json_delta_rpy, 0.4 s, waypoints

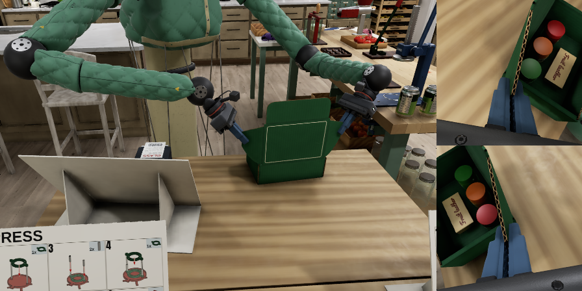R 711 -188 952, 50 46 -74, 67 -74 -1, 2. L 857 106 951, -6 -67 -74, -100 7 1, 2. Base. Camera 1410 -793 1449, -71 51 -49, 59 81 -2

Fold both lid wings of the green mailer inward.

{"right": {"position": {"x": -15.1, "y": 29.4, "z": -3.5}, "rotation": {"roll": 0.2, "pitch": -2.3, "yaw": -27.6}, "grip": 0.00}, "left": {"position": {"x": -32.0, "y": -4.7, "z": -2.0}, "rotation": {"roll": -1.8, "pitch": -1.3, "yaw": 27.5}, "grip": 0.00}, "base": {"forward": -0.1, "left": 0.0, "turn_left": 0.0}}
